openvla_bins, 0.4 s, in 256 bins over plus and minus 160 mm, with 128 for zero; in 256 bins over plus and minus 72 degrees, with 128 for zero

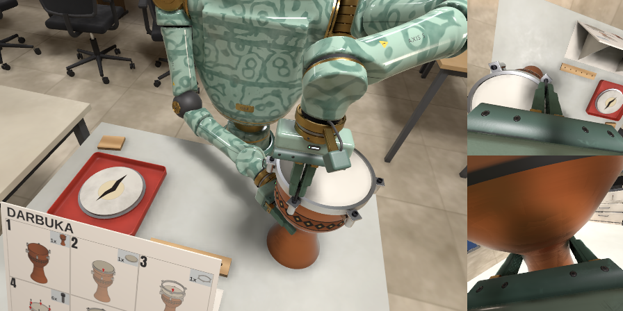R 171 153 700, 60 67 -45, -80 41 -45, 82. L 112 56 504, -8 77 63, -98 -17 8, 5. Base. Camera 732, 5 -69 -72

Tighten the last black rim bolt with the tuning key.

128 128 128 128 128 128 166 130 131 126 133 166 161 0 128 128 128
